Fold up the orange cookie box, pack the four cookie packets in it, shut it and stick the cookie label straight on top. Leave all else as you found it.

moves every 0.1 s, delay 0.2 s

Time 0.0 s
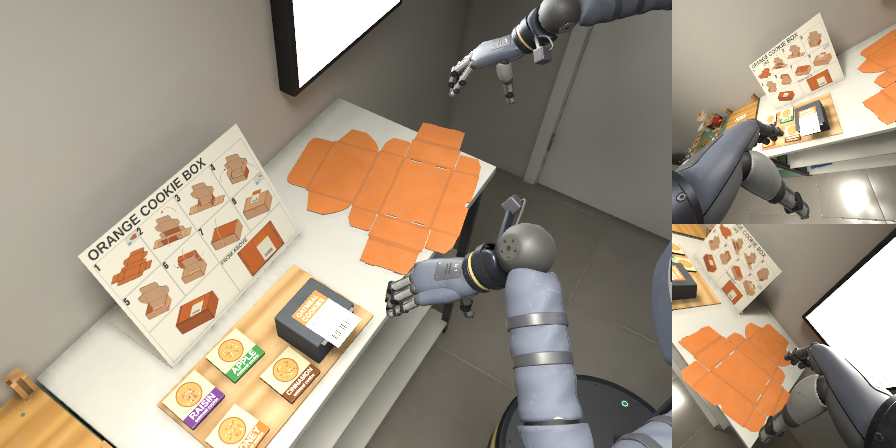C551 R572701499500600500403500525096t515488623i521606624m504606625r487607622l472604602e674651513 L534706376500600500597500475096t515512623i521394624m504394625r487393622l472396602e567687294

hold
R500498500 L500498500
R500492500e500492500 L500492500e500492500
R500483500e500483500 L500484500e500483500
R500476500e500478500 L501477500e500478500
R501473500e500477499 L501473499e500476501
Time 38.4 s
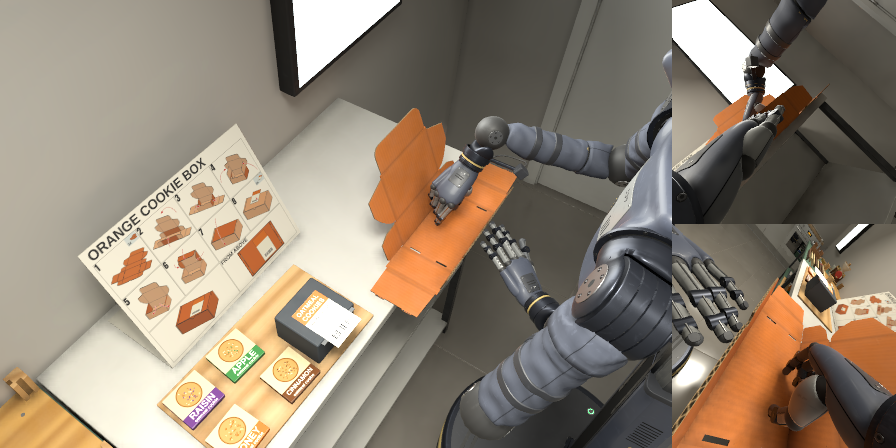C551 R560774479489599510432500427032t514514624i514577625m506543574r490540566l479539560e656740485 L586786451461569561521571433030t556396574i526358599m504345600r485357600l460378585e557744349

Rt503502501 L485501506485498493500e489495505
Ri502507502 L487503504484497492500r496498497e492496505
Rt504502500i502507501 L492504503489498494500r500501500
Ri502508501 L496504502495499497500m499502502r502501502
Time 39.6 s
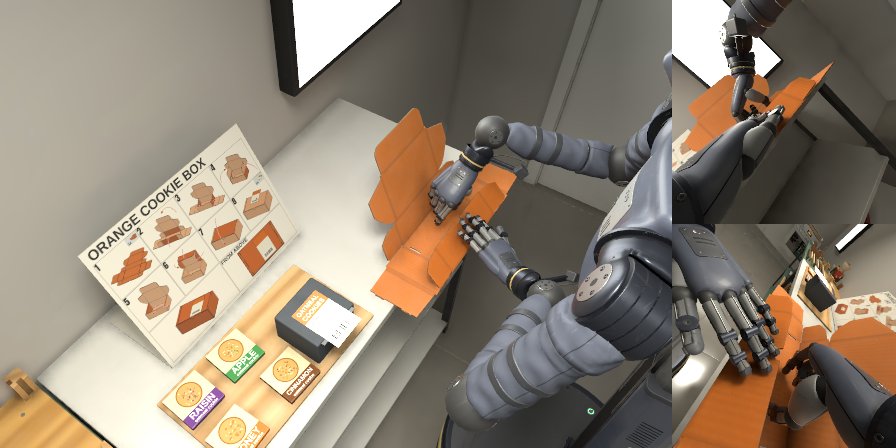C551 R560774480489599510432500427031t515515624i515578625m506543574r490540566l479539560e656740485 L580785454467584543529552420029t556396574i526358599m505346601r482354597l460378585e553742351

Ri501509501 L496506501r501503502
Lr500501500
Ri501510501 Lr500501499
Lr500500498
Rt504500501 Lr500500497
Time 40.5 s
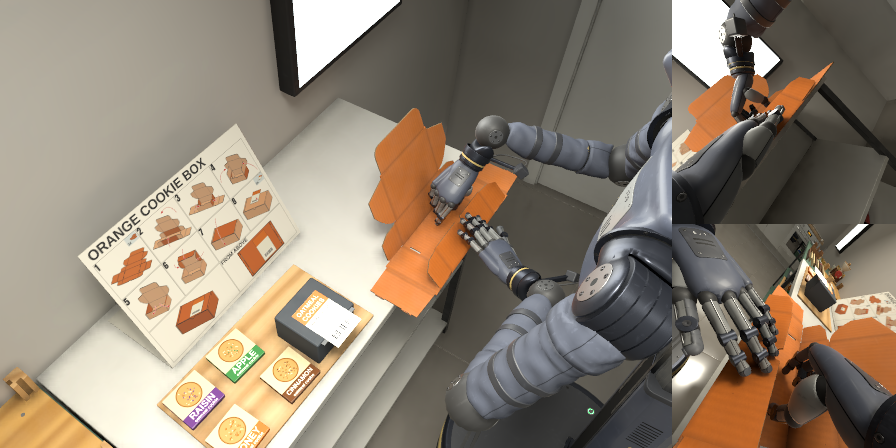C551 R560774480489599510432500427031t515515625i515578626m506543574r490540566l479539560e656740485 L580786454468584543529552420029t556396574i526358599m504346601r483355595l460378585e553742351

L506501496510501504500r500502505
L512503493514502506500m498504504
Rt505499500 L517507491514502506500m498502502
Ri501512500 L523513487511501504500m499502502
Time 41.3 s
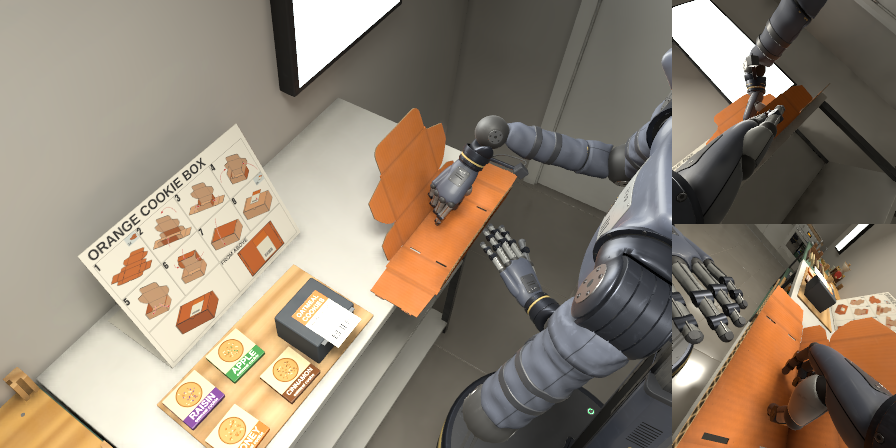C551 R560774480489599510432499427031t515515624i515578625m506543574r490540566l479539560e656740485 L590789448461568562520572434027t556396574i526358599m503349605r482355597l460378585e561745347

Rt505498501
hold
Ri500513500
L498501501
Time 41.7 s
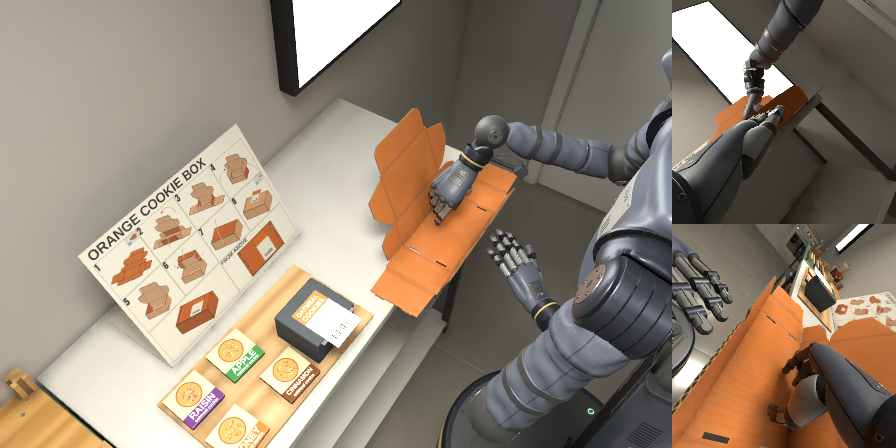C551 R560774480489599510432500427031t515515624i515579625m506543574r490540566l479539560e656740485 L593790447461567563520573434029t556396574i526358599m504346602r482355597l460378585e562746347

L497501501
hold
L498501501i500499498
hold
Li500498497
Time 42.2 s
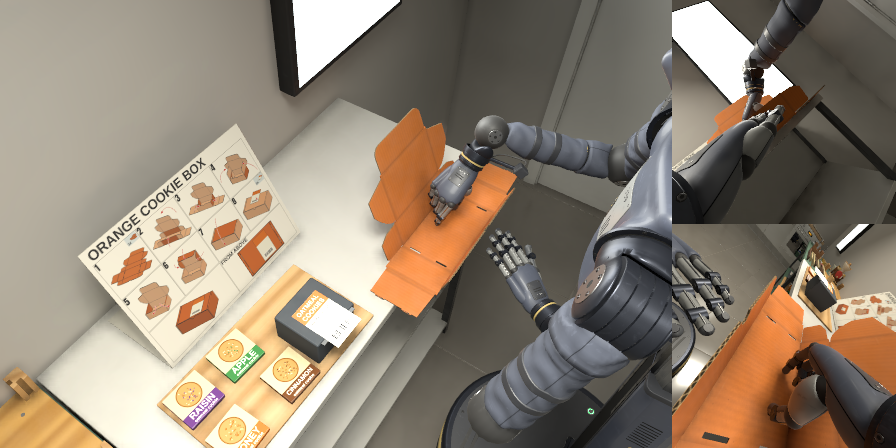C551 R560774480489599510432500426031t515515624i515579625m506543574r490540566l479539560e656740486 L592790447461568563520573434029t556396574i526358599m504346602r482355597l460378585e562746347

Rt505497501 Lt502501501i500501501m500501501
Lt517516510i497507507m499519515r500507507l500500501
Lt522544528i493520516m499563523r502542523l502515512
Lt503573543i490528518m501599495r505588509l510559516
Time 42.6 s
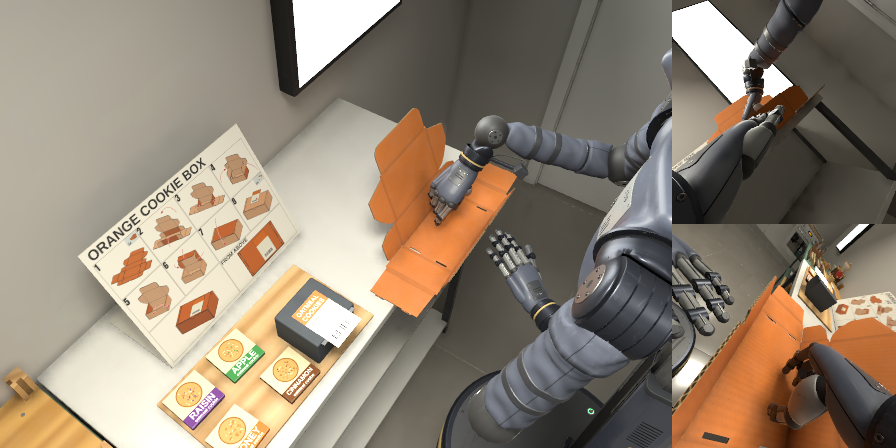C551 R560774480489599510432500426033t515514624i515582625m506543574r490540566l479539560e655740485 L592790447461568563520573434028t557397575i526360602m504347603r482355598l460378585e562746347

Ri501508500 Lt462590542i492525514m502586459r507594466l517580489
Ri501507500 Lt442577524i496514507m501547454r506561446l515564463
Ri501506500 Lt455543508m500511474r503518458l512527463
Lt479522497m501502491l505502481
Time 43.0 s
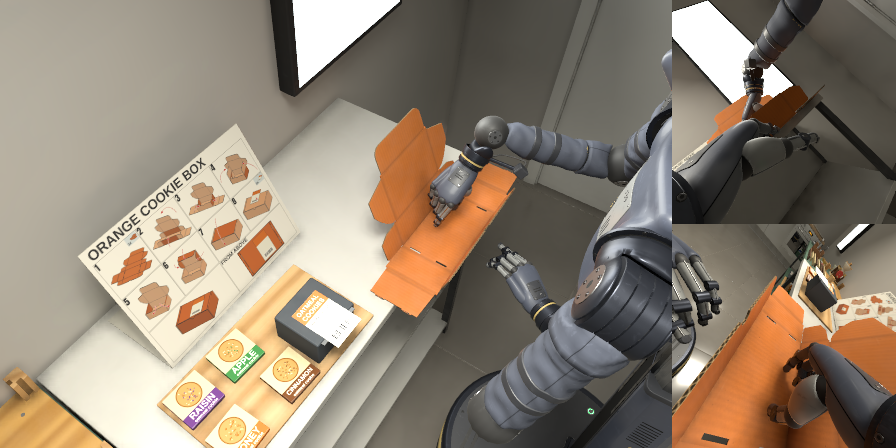C551 R560774479489599510432500426034t515514625i515583625m506543574r490540566l479539560e655740485 L592790447461568563520573434032t566464617i517390622m505445605r487442608l466435601e562746347

Ri501505500 Lt490508497m500501495l501500493
Rt504502500i501501501 Lt493505498
Rt502516498i501484499m500500498r500500498l500501498 Lm500500498l501500497
Rt503529493i503471494m500500497r500500497l500500497 Lt498501500
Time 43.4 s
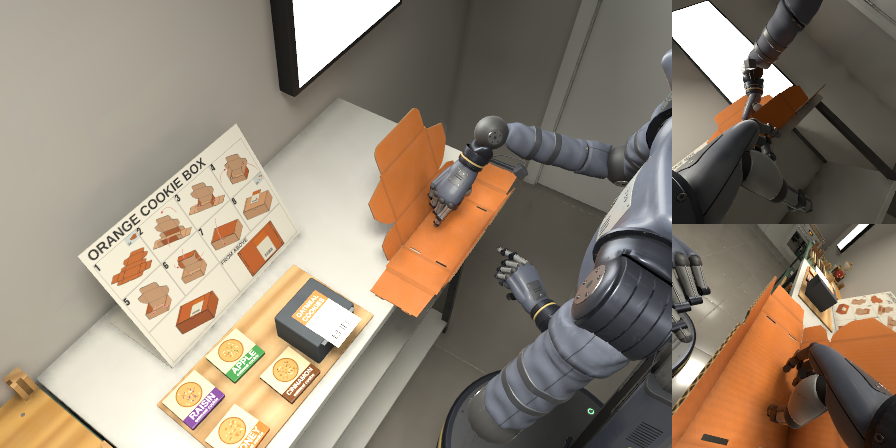C551 R560774479489599510432500426034t515514625i515583625m506543574r490540566l479539560e655740485 L592790447461568563520573434070t520510624i515394623m506456576r490460566l478461562e562746347

Rt503535491i504466492m500500497
Rt503526493i504472493m500500497r500500497l501500497
Rt501503500i502491499m500500497r500500497
Rt498468507i497528507m500500502r500500502l500500502
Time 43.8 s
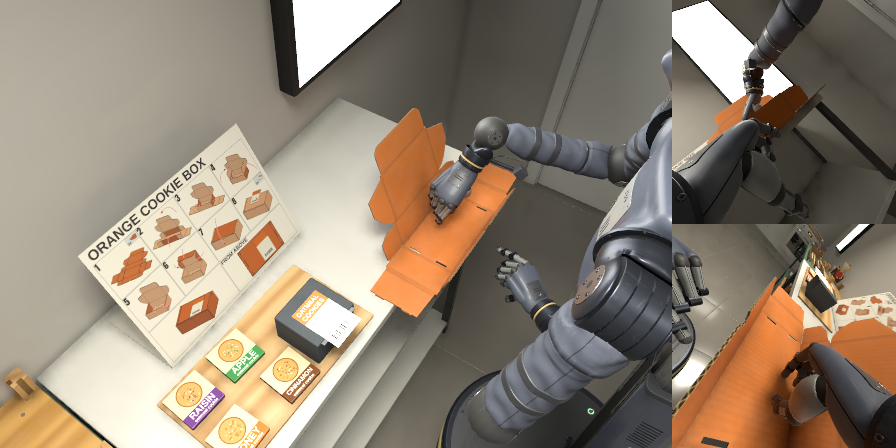C551 R560775479489599509432499426000t517541619i517558620m506543571r490540563l479539557e655741485 L592790447461568563520573434072t515513623i515394623m506456574r490460566l479461559e562746347

Rt498462506i497534506m500499503r500500502l500500503
Rt498459505i497538505
R501513502t500464501i498536501m500500502r500500502l500500502 L496497499499500499500t500495501i500506502
R498515504t501473499i498530499 L485483489498500495500
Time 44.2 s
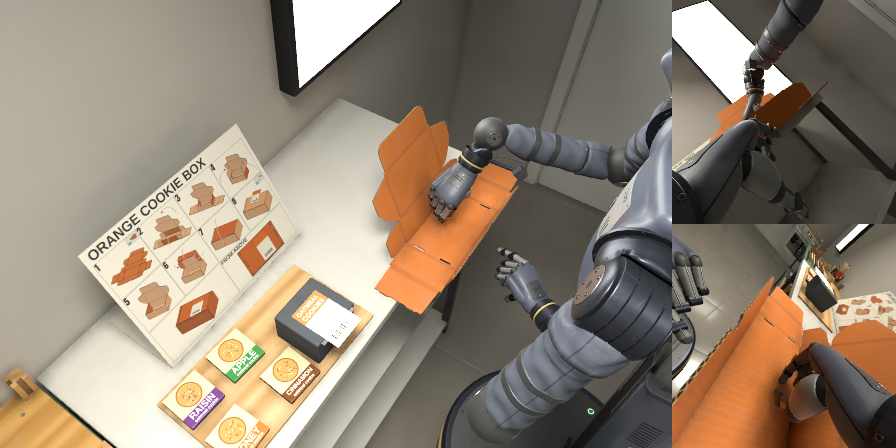C551 R560774479489599509432499426006t515531622i517562623m506543572r490540564l479539558e656740485 L592790447461568563520573434072t515512623i515394623m506456574r490460566l479461559e562746347

R495515505t503483499i499527499m500501501r500500502 L474469479497500491500t500492501i500510501
R491514505t502507501i499523499m500501501 L469463475496500489500t500493500e465478465
R490514505t502517502 L468462474496500489500t500490500i500509500e465475467
R492512507t500524501i501492501 L468462476496499489500t500488500e468472467
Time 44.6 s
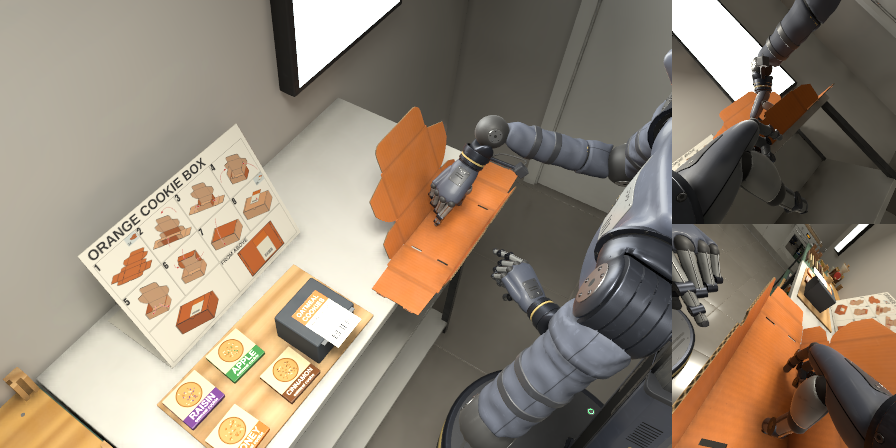C551 R560774480489599508432498426061t516493623i514594625m506543574r490540566l479539560e654740486 L586781441467573560526568432060t515505624i515404625m506456574r490460566l479461559e552740336

R494512507t497527500i501485502 L467464479495499489500t500487500i500511500e470469468
R494513505t494530499i500479502 L462467483495497487500t500494500i500505500e470465472
Rt493529498i501478501 L455472487494496485500t500495500i500505500
R498514502t494527497i501477501 L451478493493495484500t500495500i500506500
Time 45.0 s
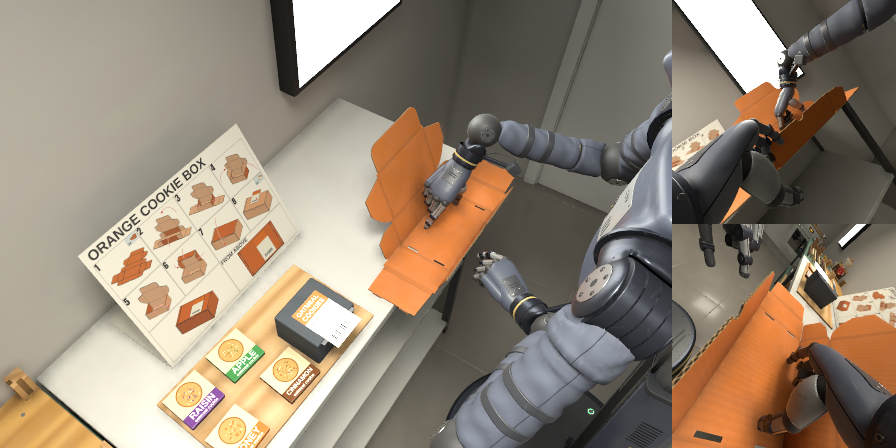C551 R557774482491599511432502427058t521499624i515600624m506544574r490540566l479539560e651740487 L575767431478580555536559428044t515493624i515411625m506456574r490460566l479461559e541730326

R500514503499500500500t496524497i501477500 L450483499492494484500t501481498i501520498m500500497r500500498l500500498
R501514504i502477500 L451486502492493484500t500494500i500507500m500500499r500500499l500500499
Rt500506499i502479499 L451487503492493484500t500504500i500496500m500500501r500500501l500500501e476463497
Rt501499501i502478499 L451490505493492483500i499489501m500500502r500500501e478464500
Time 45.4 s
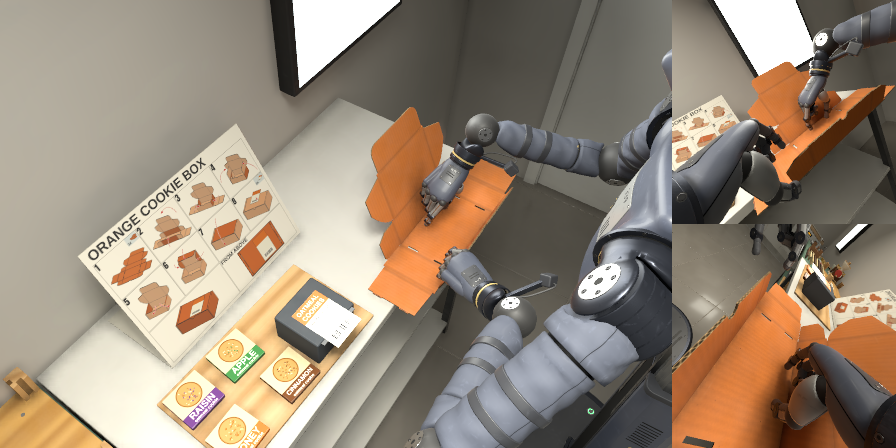C551 R556774481489599509433499426025t513525622i514588625m506544574r490540566l479539560e651740486 L556757426493589546553542426030t515484624i516422625m506456574r490460566l479461559e530714318

Rt502488503i502477499 L452494508494491483500l500500501
Rt503485503i503477498 L454499513496491483500
Rt503482503 L455503518497490484500
Rt503481503i503484498 L457507521498490484500
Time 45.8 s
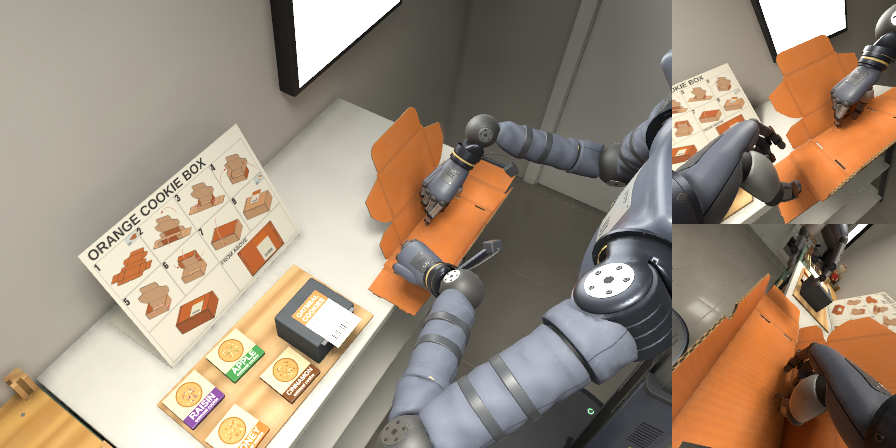C551 R555774481487599507433497426018t513529622i514580625m506544574r490540566l479539560e651740486 L533752428513592537571518432035t515488624i515418625m506456574r490460566l479461560e520698318

Rt503479503i502490499 L462509520499490485500e490494518
Rt503477503i502495500 L477506513
Rt503475502i501501501 L493502506500498497500
Rt503474502i500504501
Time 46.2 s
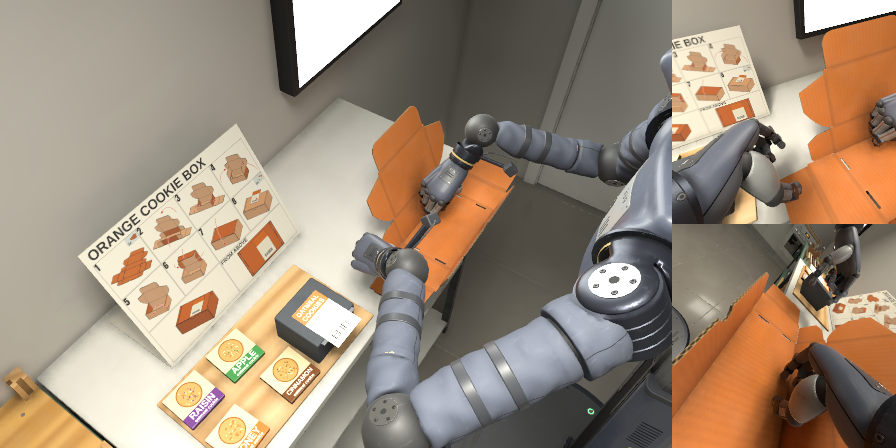C551 R555774481488599509432499426014t514526623i516566624m506544574r490540566l479539560e651740486 L518754434527589538581501441036t515488624i515418626m506456574r490460566l479461560e516696323

Rt504472501i500508501
Rt504473500i500510501
Rt504473499i499511501
Rt505475499i499511501 L500502503
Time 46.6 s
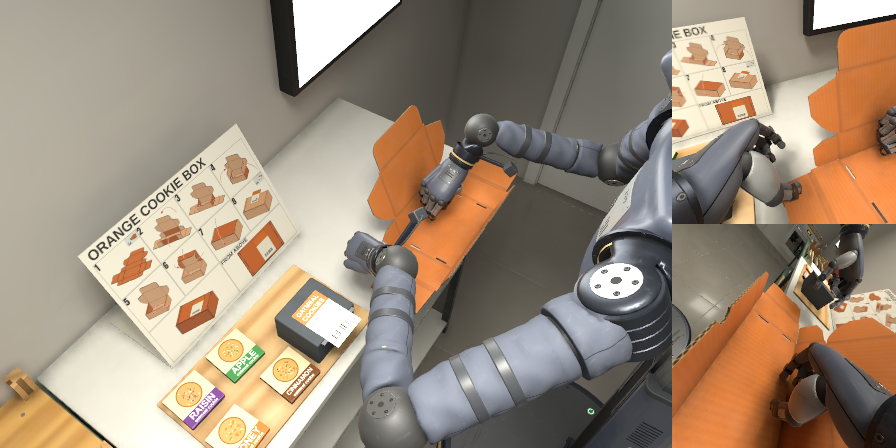C551 R555774481489599510432500427020t514521624i517567624m506544574r490540566l479539560e650740486 L517754435528588539582499443036t515488624i515418626m506456574r490460566l479461560e516695324

Ri498513501 L501502504
Rt502494499i498513502
Rt499510501i499513502
Rt498514501i499513502
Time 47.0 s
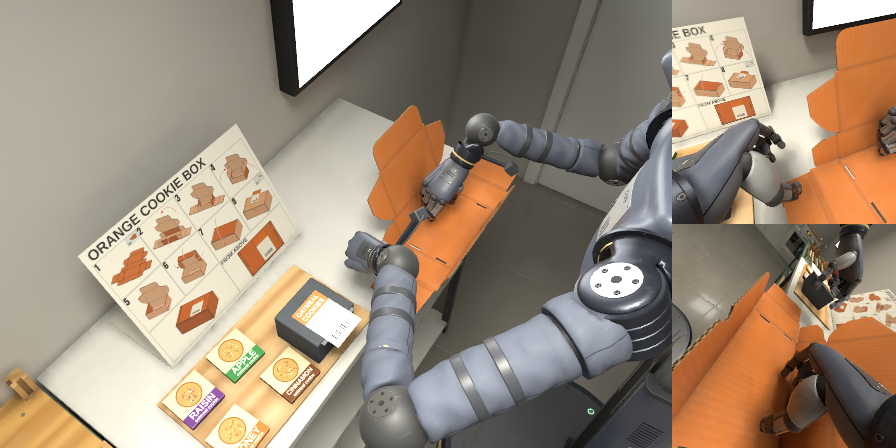C551 R556774482489599509432499426049t518495624i516573624m506544574r490540566l479539560e651740486 L517755436528588539582499443036t515488624i515418626m506456574r490460566l479461560e516696325

Rt498517501i499514502 L498502501
R499510501t498519500i499514501 L498502501
R498504501t499519500i499515501
R498501501503499501500t500516499
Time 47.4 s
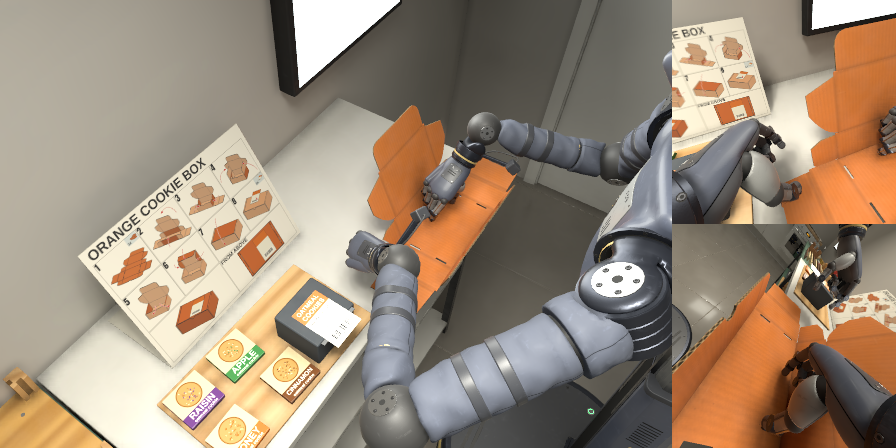C551 R557774482489599509432499426042t515502624i515576625m506544574r490540566l479539560e652740487 L518755436528588538582499442036t515488624i515418626m506456574r490460566l479461560e516696325

R499499502506496506500
R501499503508495510500i500501500
R502499505510494511500t500497501i500495500
R500501506509494511500t500494501i501491500
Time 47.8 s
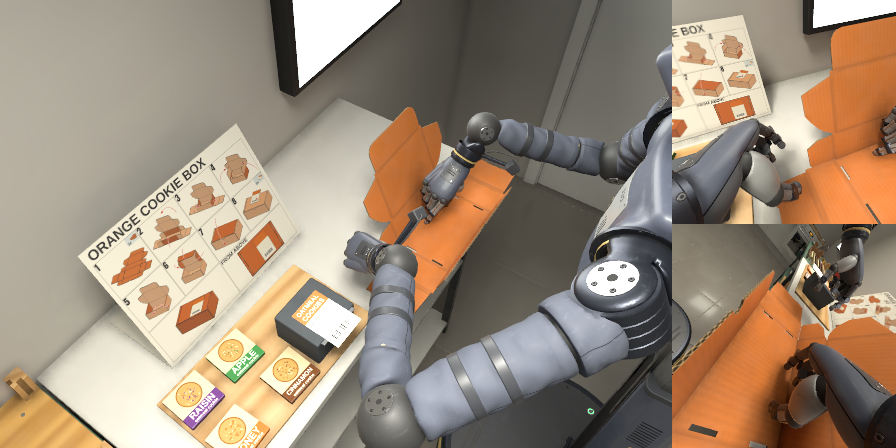C551 R556774483486598512434500425032t515520624i514590626m506544574r490540566l479539560e653740487 L516755436528588538582499443036t515488624i515418626m506456574r490460566l479461560e516696325

R497502507508494510500i501491500
R494502507505496507500
R492501506t500498500
R492500506i500499499e491501498
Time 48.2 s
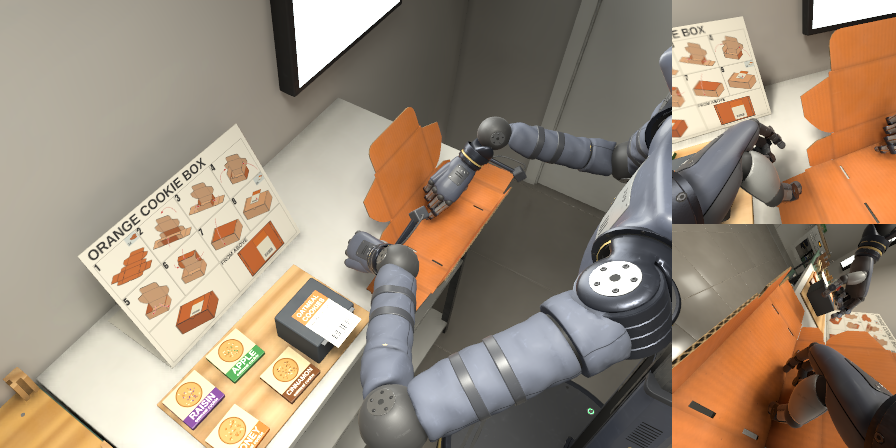C551 R555774486469592523441500419032t515516624i515582626m506544574r490540566l479539560e659739487 L517755436528588538582499443036t515488624i515418626m506456574r490460566l479461560e516696324

R492500506e490501499
R497500502498502497500
R505499496494505491500
R510497492490507488500
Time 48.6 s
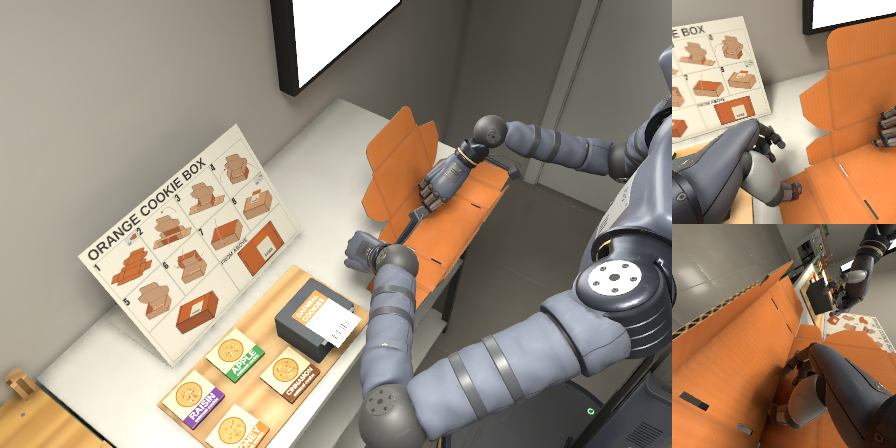C551 R552773488466591524442500418032t515514624i515579625m506544574r490540566l479539560e656739487 L517755436528588538582499443036t515488624i515418626m506456574r490460566l479461560e516696325

R511497491489507487500
R509500492491506489500
R507506495494504492500
R504510497497502495500
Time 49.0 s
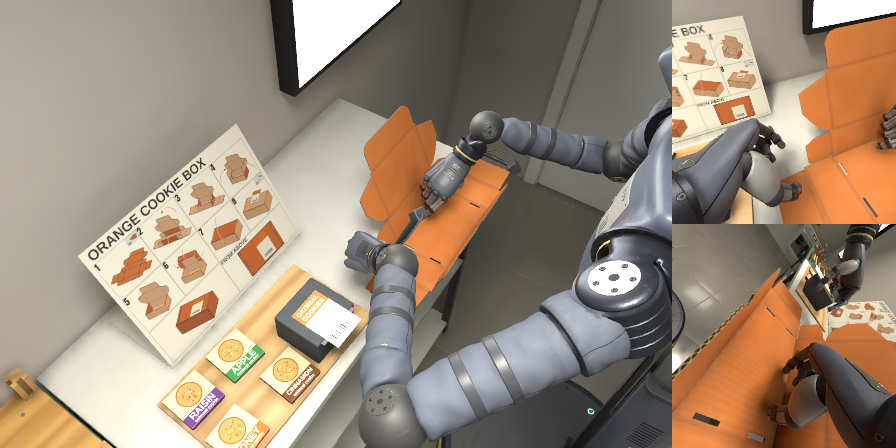C551 R556773485482597514435500424032t515514624i515579625m506544574r490540566l479539560e654739488 L517755436528588538582499443036t515488624i515418626m506456574r490460566l479461560e516696325

R502513499499501498500
R502515500
Rt502501500
R502515501t503502500i501501501
